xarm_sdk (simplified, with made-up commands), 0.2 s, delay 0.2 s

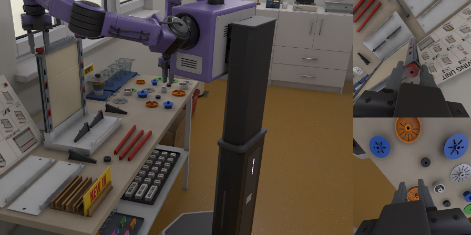R 444 -260 863, 1 0 -100, 100 0 1, 27. L 498 441 1154, 0 0 -100, 48 88 0, 38. Base. Camera -675 1284 1521, 52 -75 -41, -82 -58 3
right.set_servo_cartesian([443.9, -259.8, 862.7, 179.7, 0.2, 90.0])
right.set_gripper_position(243)
left.set_servo_cartesian([498.5, 440.8, 1154.0, 179.9, 0.1, 151.4])
left.set_gripper_position(344)
base.move(0.0, 0.0, 0.0)

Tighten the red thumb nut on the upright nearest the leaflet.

right.set_servo_cartesian([443.9, -259.9, 862.5, 179.7, 0.2, 90.0])
left.set_servo_cartesian([497.9, 441.1, 1154.5, 179.9, 0.0, 203.8])
